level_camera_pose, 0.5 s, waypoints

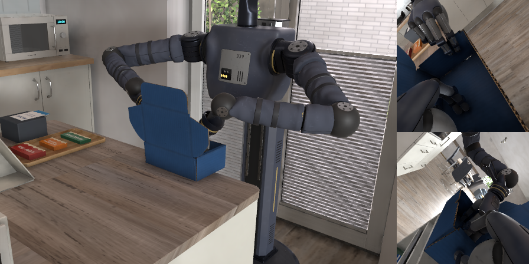R -94 457 1272, 13 90 -41, 75 -36 -56, 3, tips 16 41 121, 24 58 125, 5 59 124, -10 43 57, -22 41 52. L -2 490 1148, 0 100 -6, 83 -3 -56, 31, tips 15 -23 124, 22 -69 125, 6 -71 125, -10 -40 65, -22 -39 59. Base. Camera 1379, 1 32 95, 100 -2 0
R477614568513590459575464444003t500500500i500500500m500500500r500500500l500500500 L499622537500600494583497444031t500500500i500500500m500500500r500500500l500500500 B500500500

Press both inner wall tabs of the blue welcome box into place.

R477615567503597477575482436000t503523489i496482492m500485491l500500499 L507601538498600497581500442026t500496500i501503500m500503500r500500501
